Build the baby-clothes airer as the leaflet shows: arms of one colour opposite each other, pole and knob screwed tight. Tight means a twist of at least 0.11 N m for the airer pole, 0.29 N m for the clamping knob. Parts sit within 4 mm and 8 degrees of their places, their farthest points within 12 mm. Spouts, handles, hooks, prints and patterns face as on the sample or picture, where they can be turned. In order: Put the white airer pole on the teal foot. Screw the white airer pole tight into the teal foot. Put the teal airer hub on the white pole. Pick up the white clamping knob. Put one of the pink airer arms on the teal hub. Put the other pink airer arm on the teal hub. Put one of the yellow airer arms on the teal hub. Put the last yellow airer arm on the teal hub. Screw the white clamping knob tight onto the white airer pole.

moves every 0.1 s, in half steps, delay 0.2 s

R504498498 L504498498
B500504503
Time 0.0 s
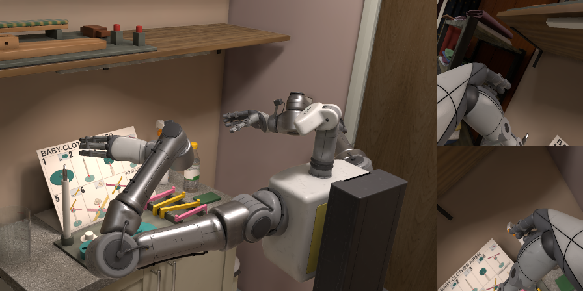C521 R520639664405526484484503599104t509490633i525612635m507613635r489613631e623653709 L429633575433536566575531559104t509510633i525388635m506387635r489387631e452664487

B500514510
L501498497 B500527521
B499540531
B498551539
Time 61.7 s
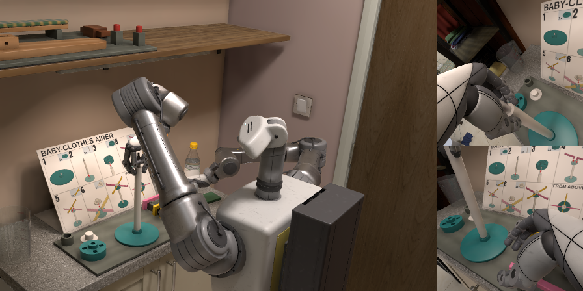C521 R480709630470576443412500547044t514521634i526581635m506581635r489543571e600665673 L448668615500600500592500539018t516467634i525432635m506433635r489457571e456590544

L498498496502614499500t505462481i497518492m499517491r500500497
L498496496502616499500t504463482i497517493r500500497
L498496496502616499500t504464482r500500497e406544417
L496496497501614497500t504465483r500500497
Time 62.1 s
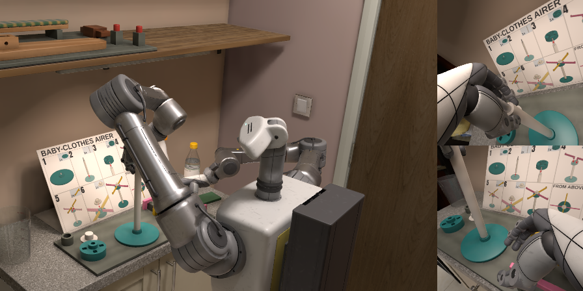C521 R480709630470576443412500547044t514521634i526581635m506581635r489543571e600665673 L448668615500600499589500454013t516463633i525434634m505435634r489457568e440589523

L499496498501610497500t503467485i498516494m501515493r500500497
L497496499502600499500t502470487i498515495m501514494r500499497
L497496499502584499500t502473489i498513496m501512495r500499497
L500496500501552497500t501476490i498512496m500511495
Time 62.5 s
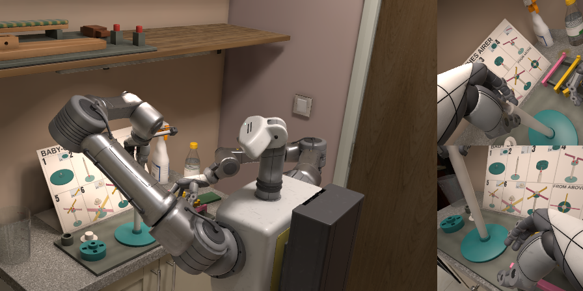C521 R480709630470576443412500547044t514521634i526581635m506581635r489543571e600665673 L448668615499600499538499407013t516463633i525434634m505435634r489457565e426599512

Lt501478492i498510497m500510496r500499498
L500496500501504497500t500481493i498508497m500508496
Lt500483495m500508497r500499499
Lt500483495i499507498m500507497r499498499
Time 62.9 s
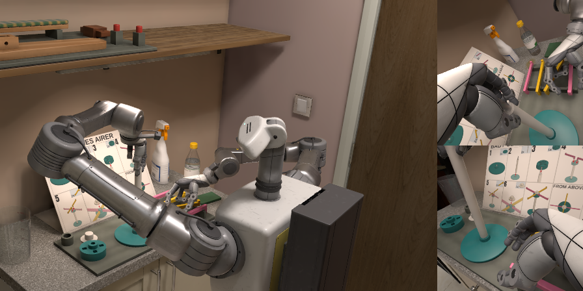C521 R480709630470576443412500547044t514521634i526581635m506581635r489543571e601665673 L448668615499600500498500400014t516464633i526434635m507434634r489455562e417611509

Lt500487496i499505498m500505498r500499499
L501496497499494498500t500495498i500502499m500502499r500501500
L501498497499486498500t500500499i500499500m500499500
L501498497500466500500r500501501e526458507
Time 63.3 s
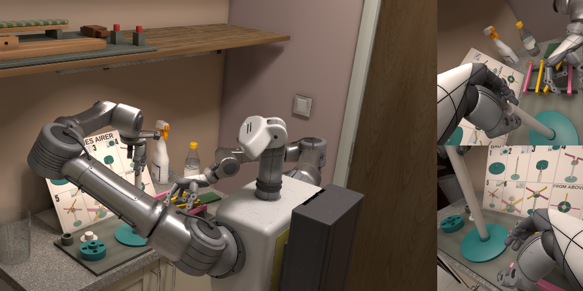C521 R480709630470576443412500547044t514521634i526581635m506581635r489543571e600665673 L448668615499600500498500400015t516465634i526434635m507434634r489453560e417612509

L501496497500442500500t500500499i500499500m500499500
L503496496500420500500t500500499i500499500m500499500
L503498496500406500500t500502500i500497500m500497500
L501498497501400502500t499505501i500494500m500495500r500501503e588426562
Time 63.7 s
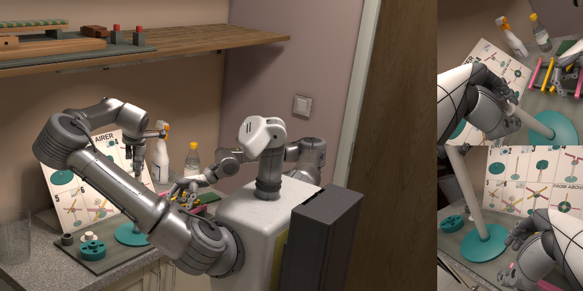C521 R480709630470576443412500547044t514521634i526581635m506581635r489543571e601665673 L448668615500600500520500402018t516467633i526432635m507433635r489455561e422604510

L499498498499400503500t499505501m500495500r500501506
L499498498499400503500i500497501r500502507
L499498498498400501500r500501506e579478584
L500498496498398501500r500500504
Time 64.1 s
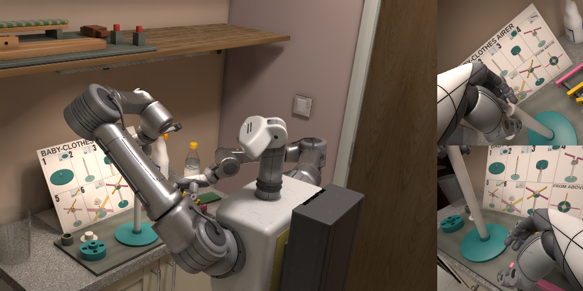C521 R480709630470576443412500547044t514521634i526581635m506581635r489543571e600665673 L448668615501600500577500436027t515471634i526427635m507428635r489456564e438589520

L500500496498398501500r500500503
L503500496499400503500
L501500497498402501500r500500501e546528578
L503500496498410501500
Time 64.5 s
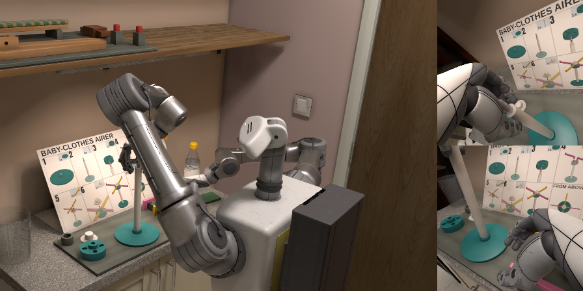C521 R480709630470576443412500547044t514521634i526581635m506581635r489543571e600665673 L447667615501600500600499502030t515472634i526426636m507427635r489457570e451587536

L503500496500426500500
L503500496500456500500
hold
hold
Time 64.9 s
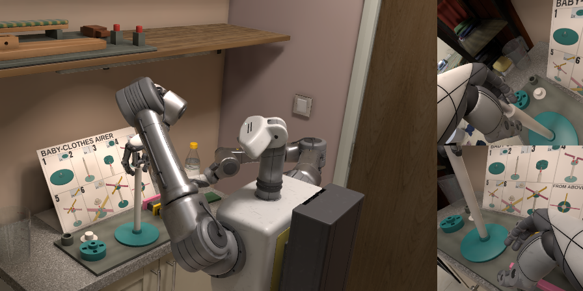C521 R480709630470576443412500547044t514521634i526581635m506581635r489543571e600665673 L448667615500600500580500560030t515472634i526426636m507427635r489457571e458592548

hold
L501498497500504500500t500499501i500503500m500501501
L499498498500508500500t501496501i500506500m500504501
L500498496500512500500t501495500i500506500
